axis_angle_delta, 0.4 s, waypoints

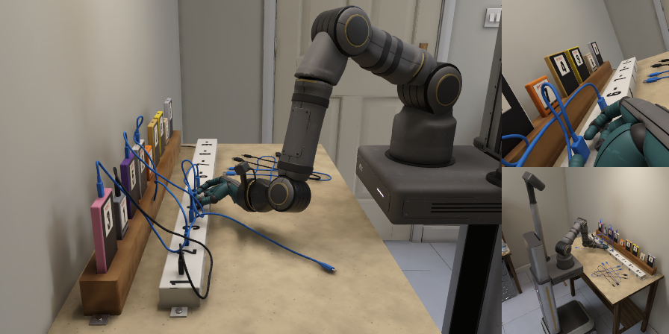R 556 92 867, 94 0 -34, 2 -100 3, 11, tips 15 23 91, 15 56 92, 5 37 60. Base. Camera 472 986 1243, -3 -94 -33, -100 3 1

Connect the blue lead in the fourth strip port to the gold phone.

position: -6.4 2.1 1.2; rotation: 0.73 0.03 -0.69 8.0; gripper: 1.5; thumb: -0.1 -0.2 -0.1; index: -0.1 0.2 0.0; middle: -0.1 0.0 0.1
base: 0.0 0.0 0.0
